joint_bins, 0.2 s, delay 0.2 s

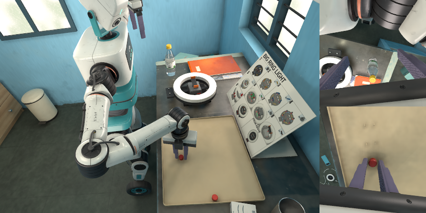R joints 97 89 -110 124 -97 79 -38, 326 -394 29, 0 0 -100, 96 -27 0, 28. L joints 133 59 -69 132 -31 111 -69, 184 223 342, 0 0 -100, -35 94 0, 128. Torso joints 405. Base. Camera 294 -822 789, -4 70 -71, 99 -6 -11

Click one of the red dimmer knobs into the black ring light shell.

128 128 128 128 128 128 128 0 128 128 128 128 128 128 128 255 128 128 128 128
